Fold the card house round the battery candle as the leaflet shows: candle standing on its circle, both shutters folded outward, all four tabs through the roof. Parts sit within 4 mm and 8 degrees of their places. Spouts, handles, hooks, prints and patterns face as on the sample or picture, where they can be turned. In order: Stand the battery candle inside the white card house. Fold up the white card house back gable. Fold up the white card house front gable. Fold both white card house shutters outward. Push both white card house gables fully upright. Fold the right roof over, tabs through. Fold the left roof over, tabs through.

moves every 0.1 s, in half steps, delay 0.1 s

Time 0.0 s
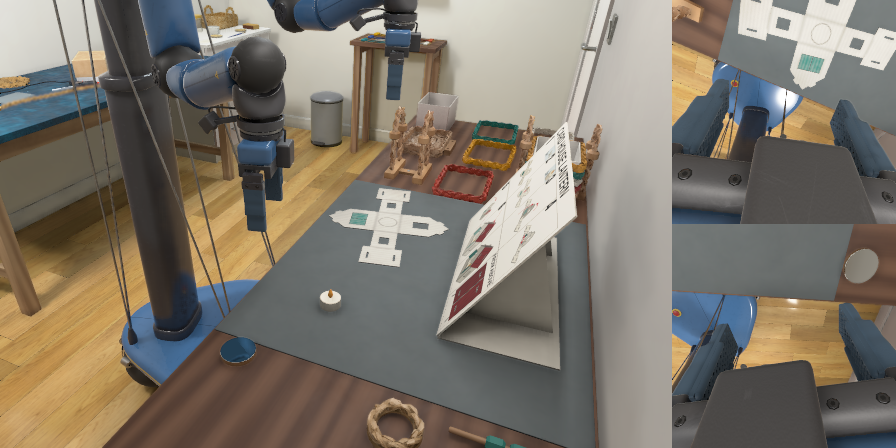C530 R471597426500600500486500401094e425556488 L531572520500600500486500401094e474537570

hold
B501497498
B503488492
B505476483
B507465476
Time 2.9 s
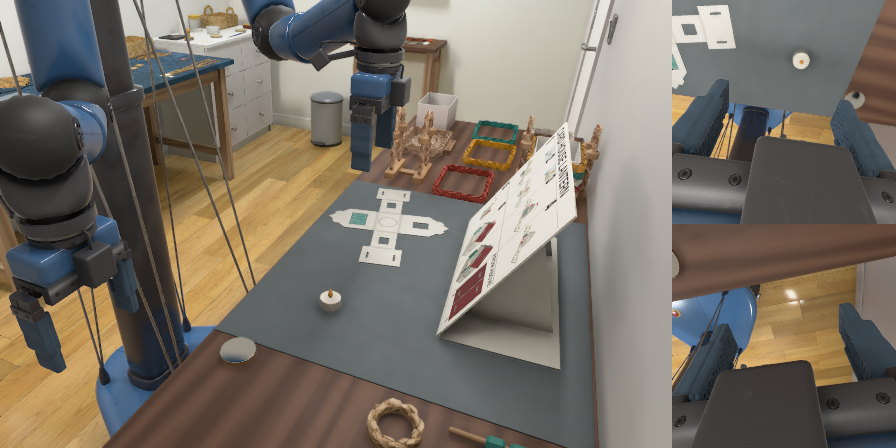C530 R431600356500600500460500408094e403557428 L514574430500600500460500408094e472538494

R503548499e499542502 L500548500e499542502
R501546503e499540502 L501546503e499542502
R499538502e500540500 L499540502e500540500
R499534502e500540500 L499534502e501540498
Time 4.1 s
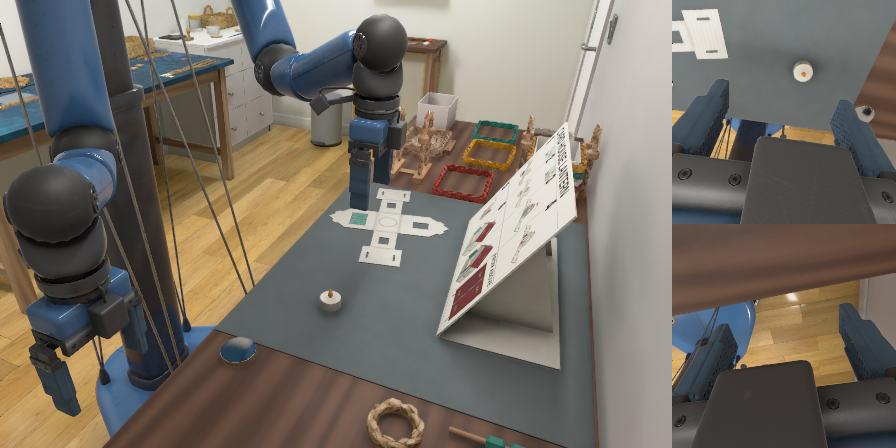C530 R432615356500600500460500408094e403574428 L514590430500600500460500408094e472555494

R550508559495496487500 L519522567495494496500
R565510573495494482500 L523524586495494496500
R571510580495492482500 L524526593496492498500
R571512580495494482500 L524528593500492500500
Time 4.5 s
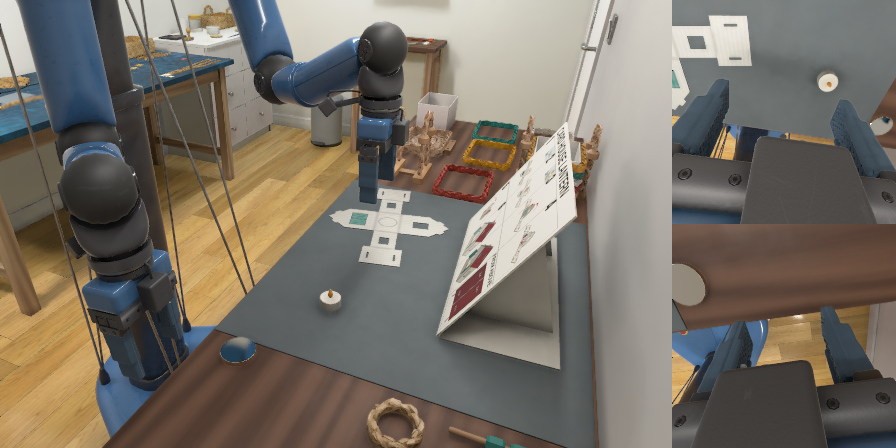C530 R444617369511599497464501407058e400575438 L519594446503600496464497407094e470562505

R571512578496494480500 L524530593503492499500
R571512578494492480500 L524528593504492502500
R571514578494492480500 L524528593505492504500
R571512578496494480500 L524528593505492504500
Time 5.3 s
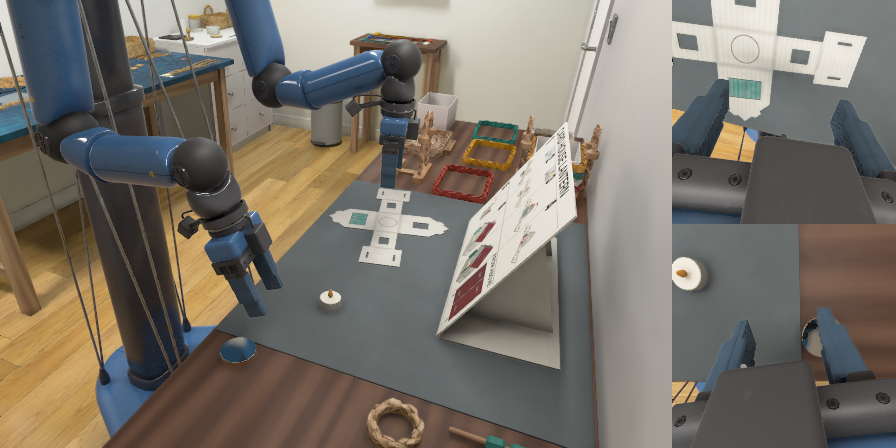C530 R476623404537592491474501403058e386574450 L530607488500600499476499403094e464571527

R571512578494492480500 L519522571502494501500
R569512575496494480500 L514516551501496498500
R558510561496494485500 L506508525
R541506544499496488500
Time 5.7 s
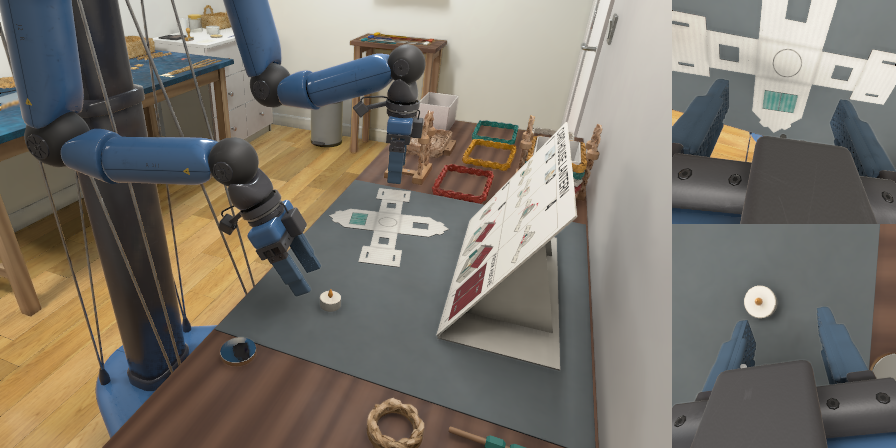C530 R490626421550586489479500402058e383574447 L534612502500600499480499402094e463572532

R523502522499498493500
L501498498
R500500500
hold
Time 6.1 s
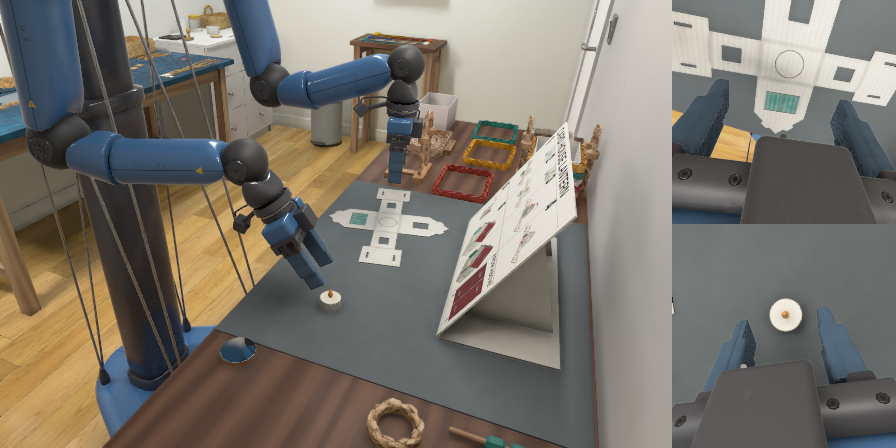C530 R495626425554584489481500402058e385574445 L534611502500600500480500402094e462572532

hold
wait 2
R499500497
hold
hold
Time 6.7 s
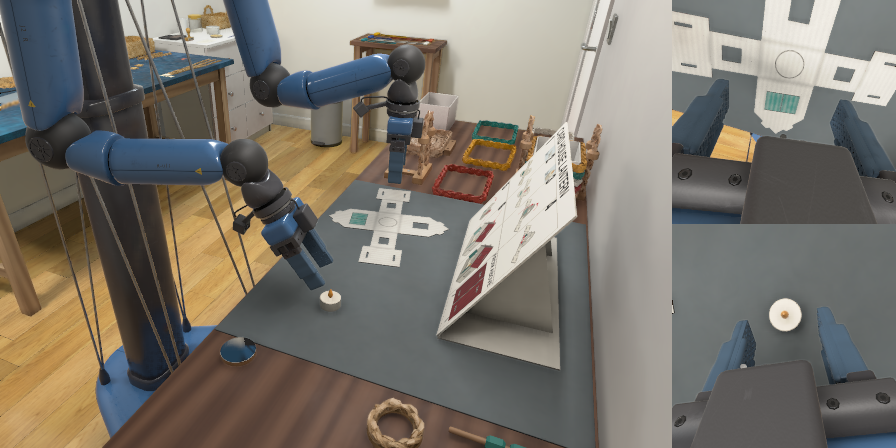C530 R495626424554584489481500402058e385574445 L534611502500600500480500402094e462572532

hold
R504510500 L512510497500498500497
R510522498 L528522493
R514534498 L546534487
R519542498 L561544483500500500496
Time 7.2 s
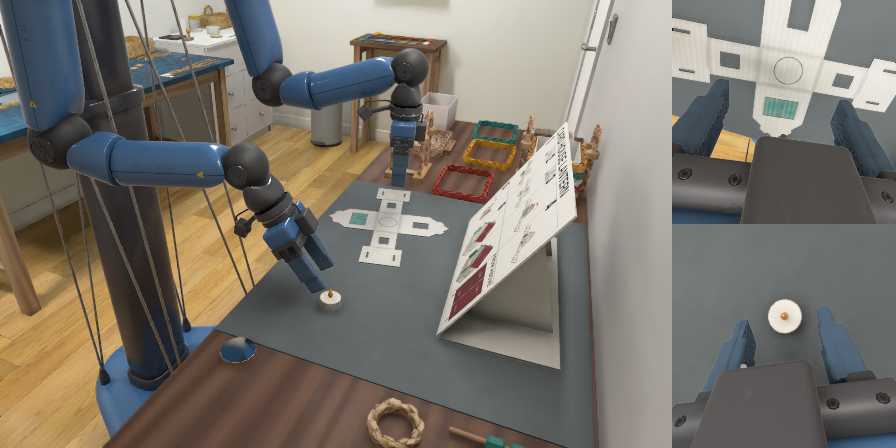C530 R495629424554584489481500402058e386574445 L537614501500600500481500402094e465571532

R519542498 L566548483500500500497
R515536496 L568548483
R510524498 L568548483500500500497
R504514500502500501497 L563546483
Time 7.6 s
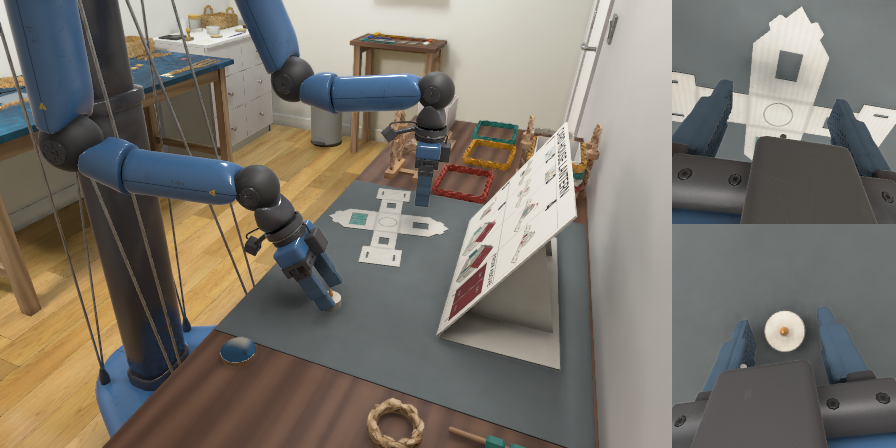C530 R500638424554584489481500402058e390575444 L551624497500600500481500402088e477567527

R500506500 L549536486499500497497
L534524489
R500500500 L518510495499500497497
R500500500500500500496
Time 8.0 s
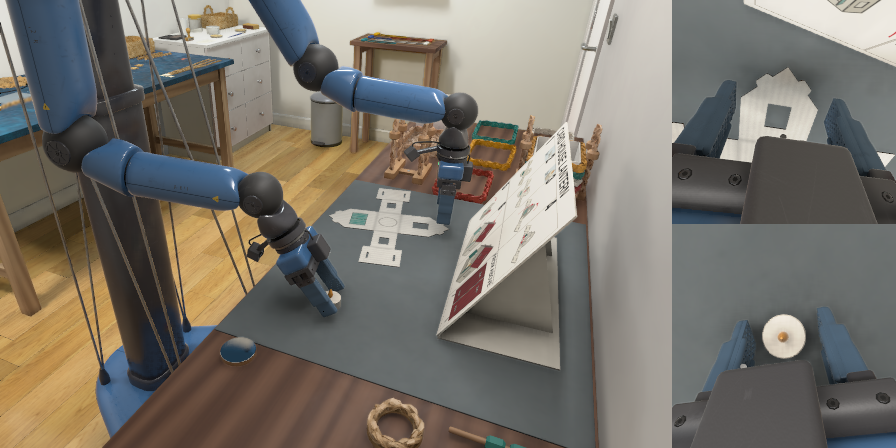C530 R500640423553584490481500402058e392575444 L562633494500600500481500402082e489559523

R500498500500500500497 L498500499500500500497
hold
R500500500500500500497 L500500500500500500497
hold
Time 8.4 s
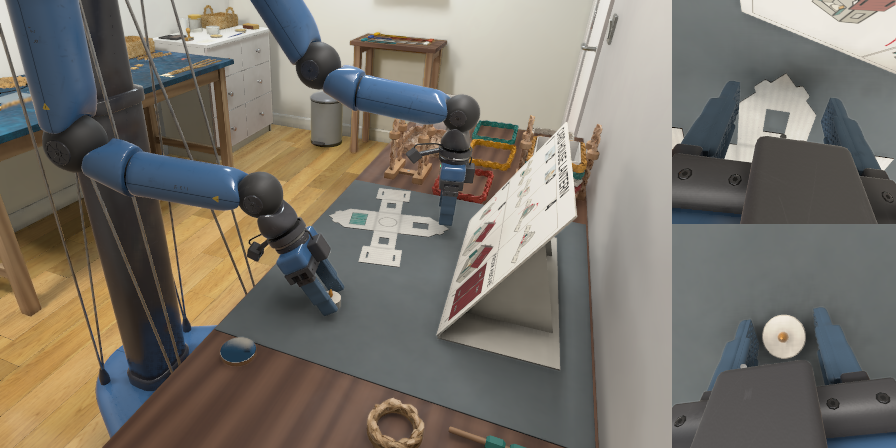C530 R500640423553584490481500402052e392575444 L562633494500600500481500402076e490559522

R500500500500500500497 L500498500500500500497
hold
R499498502498500499497
hold
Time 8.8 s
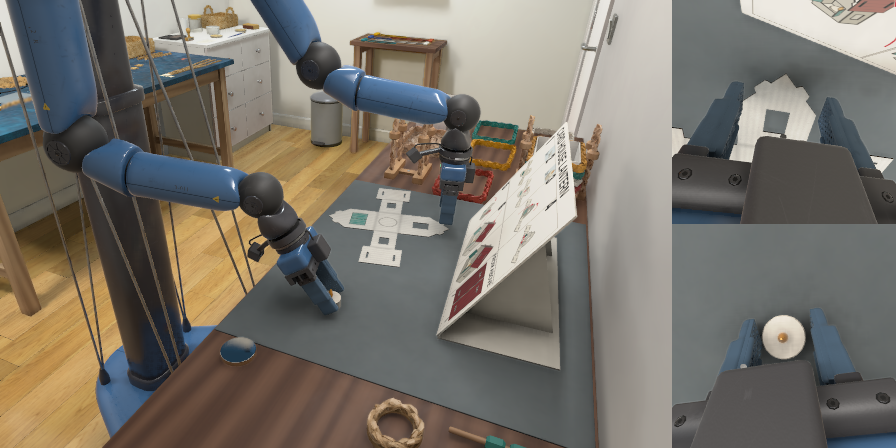C530 R500640423553584490481500402046e392575444 L563633494500600500481500402070e490559522

R500500500500500500497 L500500500
hold
R500500500500500500497 L500500500500500500497
L500500500500500500497
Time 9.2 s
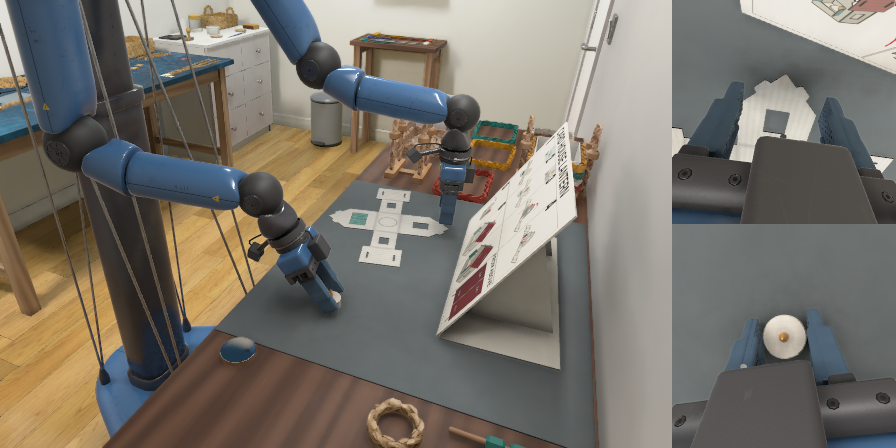C530 R500640424553584489481500402040e392575444 L563633494500600500481500402070e490559522

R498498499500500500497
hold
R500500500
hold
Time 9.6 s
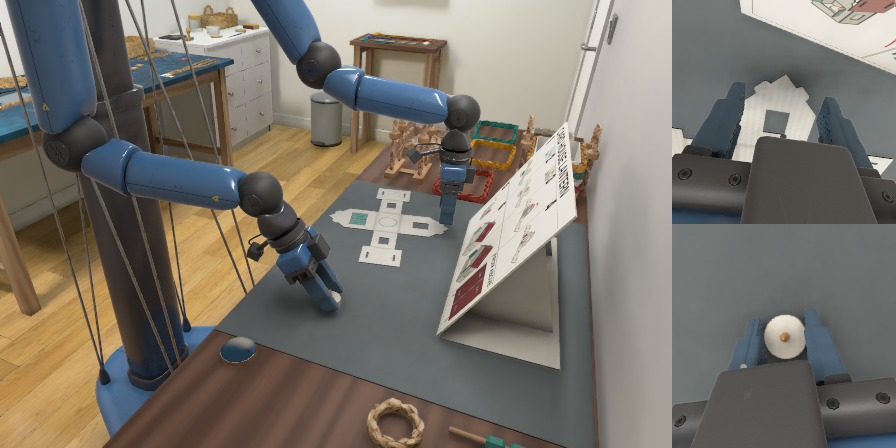C530 R500640423553584489481500402036e391575444 L563633494500600500481500402067e490559522

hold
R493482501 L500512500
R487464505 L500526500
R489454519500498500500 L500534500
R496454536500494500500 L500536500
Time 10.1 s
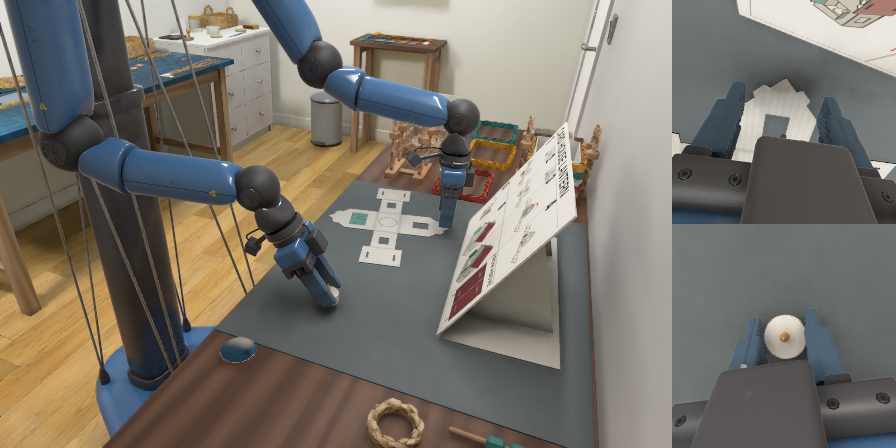C530 R499636424553584489481500402036e389575444 L563636494500600500481500402067e491558522

R516472561500490500500 L500530500
R536492583500488500500 L500518500500500500497
R547500593500486500500 L501508498
R546502595502486501500 L500504500
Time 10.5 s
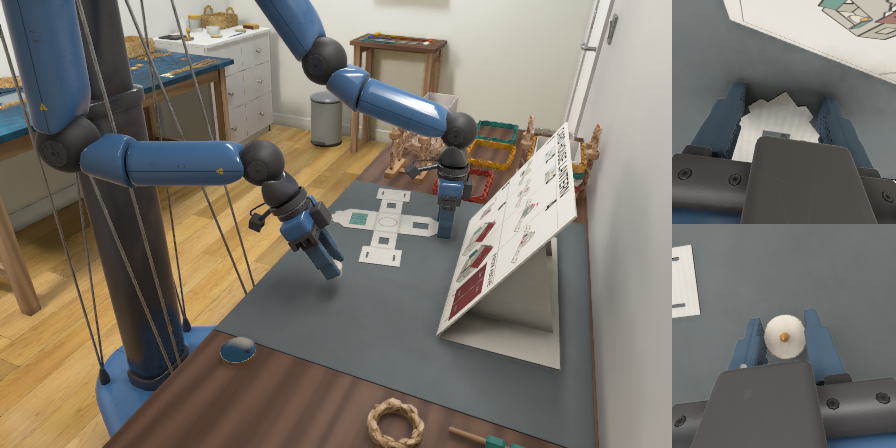C530 R502629437554584493487500401036e391575443 L563642494500600500481500402067e493556521

R546502595502486501500
R546502595502486501500
R546502595502486501500 L500504500500500500497
R546502595500486500500
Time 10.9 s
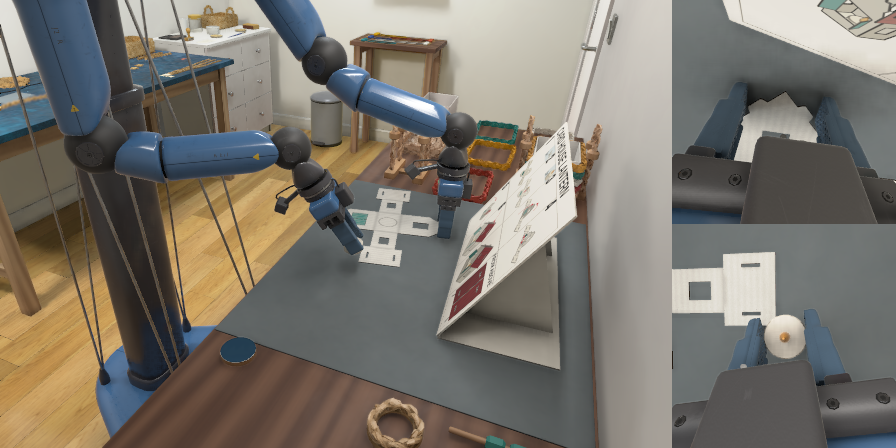C530 R512630458554584499498500400036e402575444 L563642494500600500481500402064e493556521

R542506589500486500500 L500504500500500500497
R536510577502488501500
R525512550502492501500
R511514523500496500500
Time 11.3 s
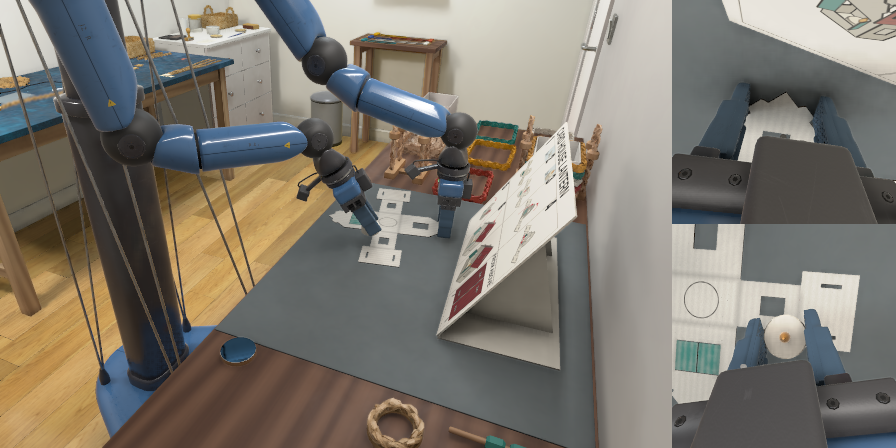C530 R522631477554584504507500400036e415573449 L563642494500600500481500402059e493556521

R504510506501498498500 L500504500500500500497
hold
R501500498 L497504496
L493502488500502500500
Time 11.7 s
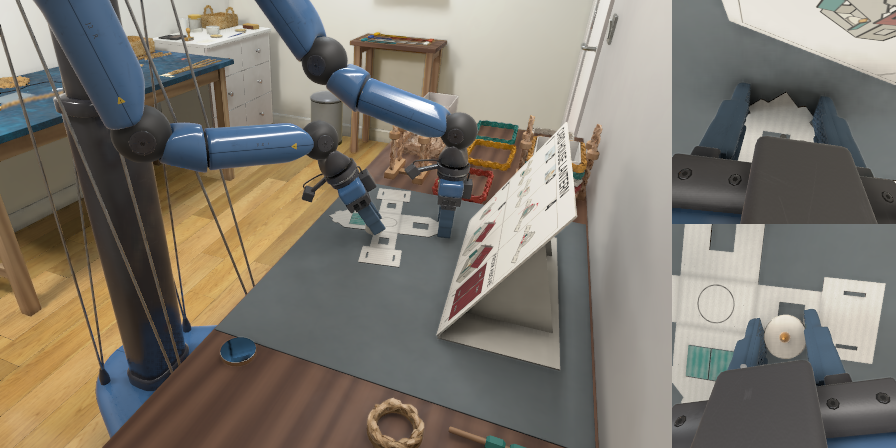C530 R523633480554584505509500400036e417573450 L563642494500600500481500402059e493556521

L485502471500504500500
L479500455500504500500
L473500441500504500500
L471500435500504500500
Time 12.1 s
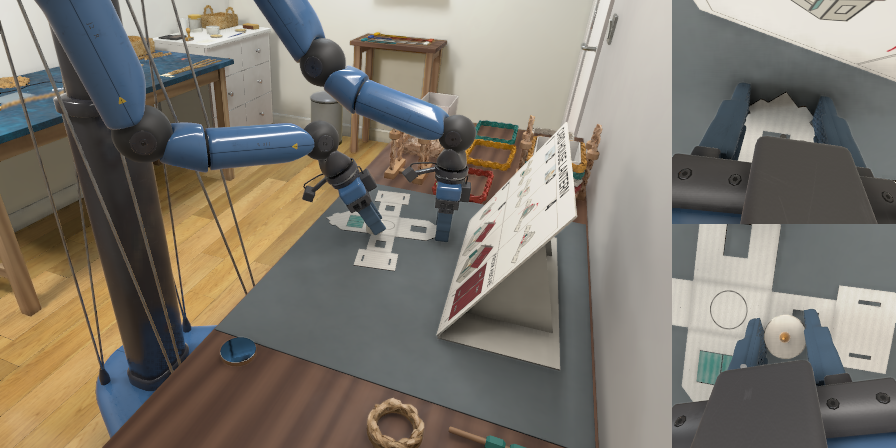C530 R524633480554584505509500400036e417573450 L560642488500600500479500402059e491556519

L472502438500504500500
L477502447500504500500
L482502463499504502500
L489502477
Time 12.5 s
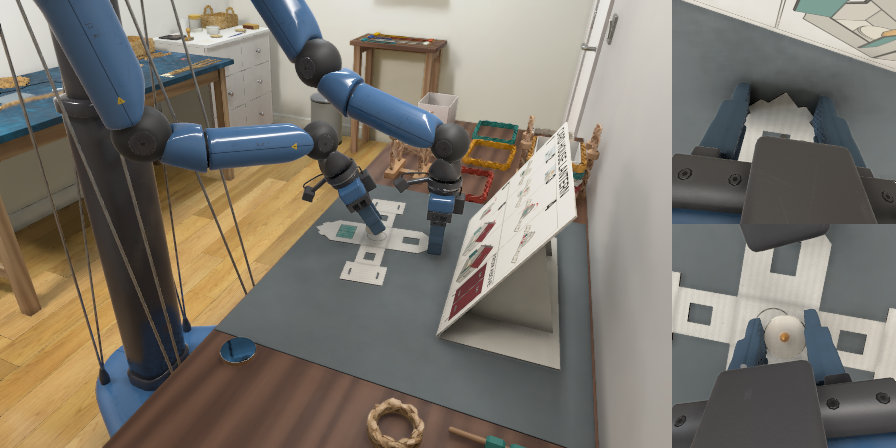C530 R523633480554584505509500400036e417573450 L554642475500600500476500403059e490555513

hold
L499502497
hold
hold
R500508500
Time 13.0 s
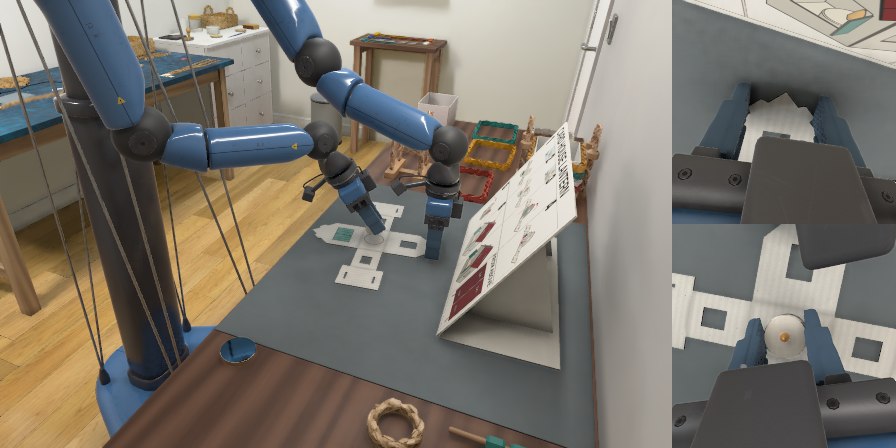C530 R523633480554584505509500400036e417573450 L553642472500600500475500403059e490555511

R502518501
R502524501
R502524501
R502518501
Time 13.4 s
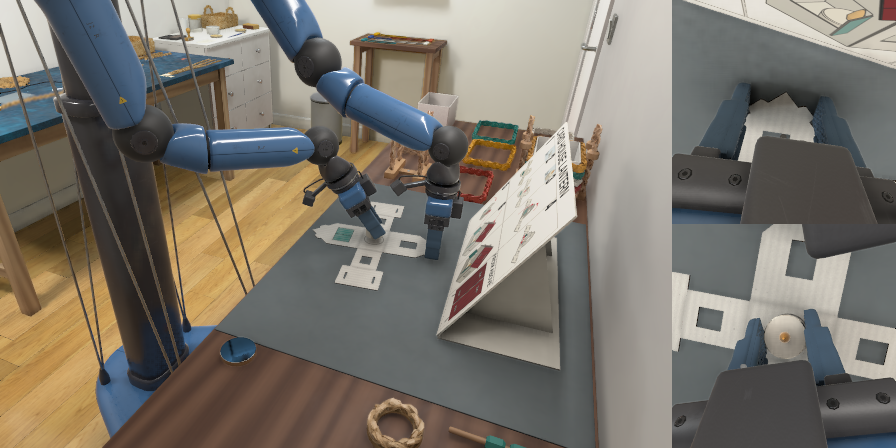C530 R524637480554584505509500400036e418573450 L553642472500600500475500403059e490555511

R500510500500500500516
hold
hold
hold
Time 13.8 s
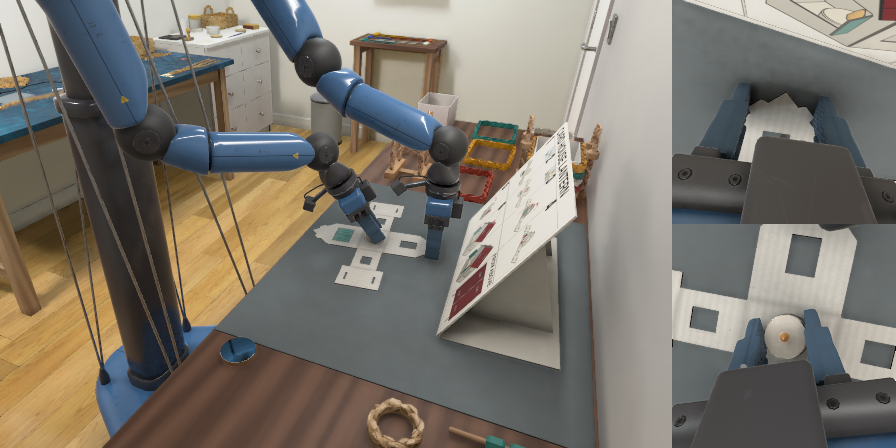C530 R524639481555584505509500400036e419572450 L553642472500600500475500403059e490555511

hold
hold
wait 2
R492490498506500505500
R481478498514502509500
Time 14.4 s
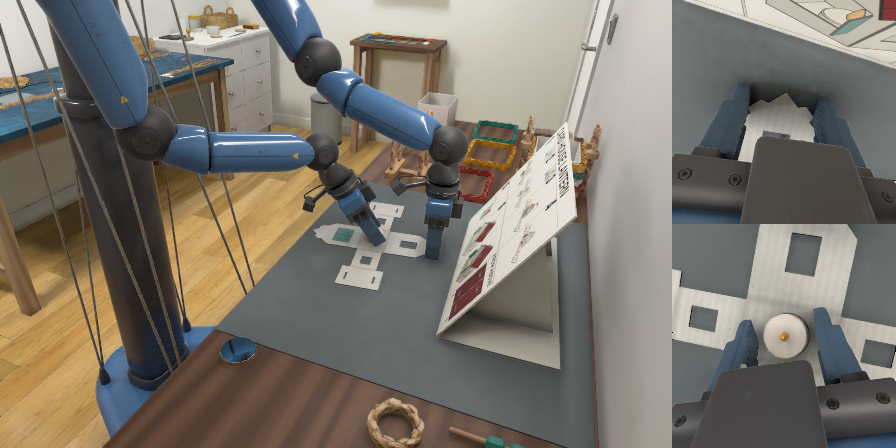C530 R524639481554584505509500400052e419572450 L553642472500600500475500403059e490555511

R475470492523502513500
R474466490530502516500
R482470487532502517500
R488478483532502517460
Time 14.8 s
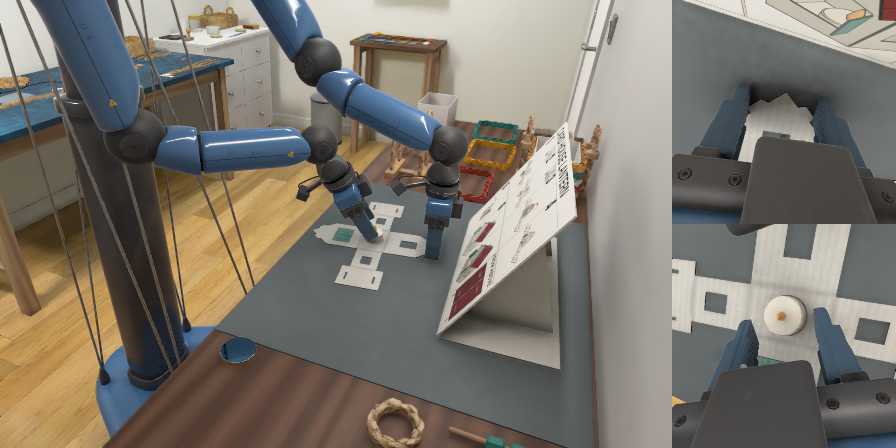C530 R519633479547587518507517402052e415573447 L553642472500600500475500403059e490555511

R493486481531504519460
R496490480531504519460
R500500480532502517460
R504508482533502518468
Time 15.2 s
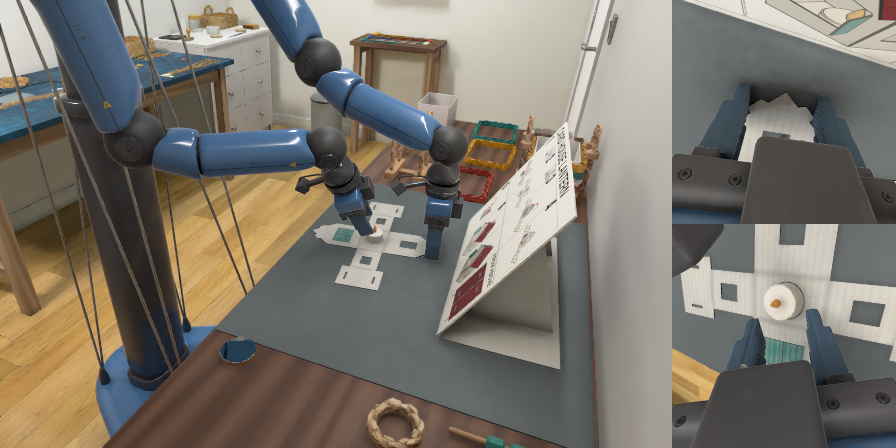C530 R516630475535585538500541409032e416573445 L553642472500600500475500403059e490555511

R506512483531504519500
R507514486531504519500
R509522495532502517500
R511530505530502516500
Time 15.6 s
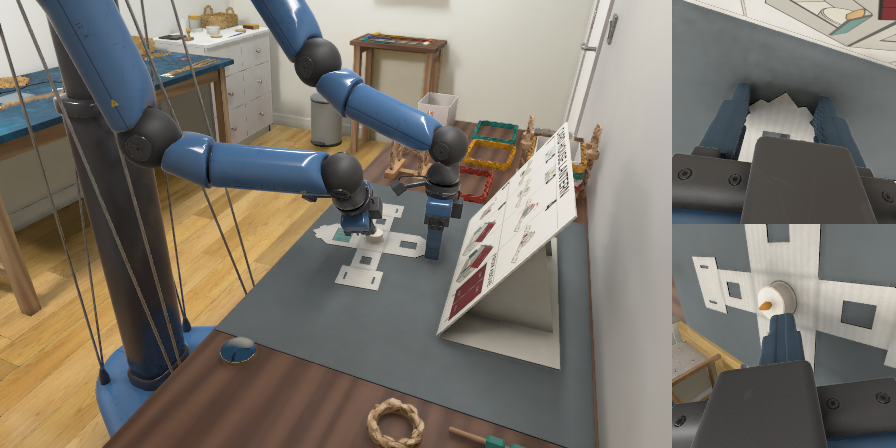C530 R518632472525577558491562422000e425571441 L553642472500600500475500403059e490555511

R509532509523502513500
R506530505515502510500
R503524504
R502518501 L500502500499500497500
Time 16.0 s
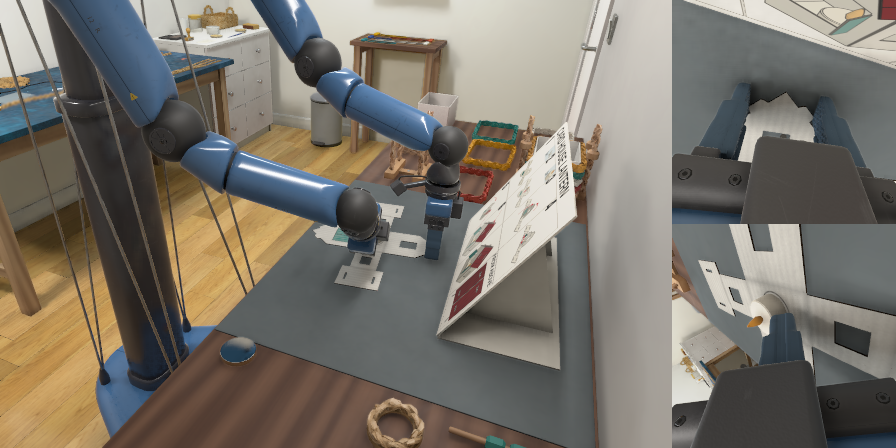C530 R520639473519567572484574435000e436567439 L553642472500600500475500403059e490555511

R498510499500500500500 L500498500499500493500
L497490501496500489500
L495478502496500485500
L489468504497500483500
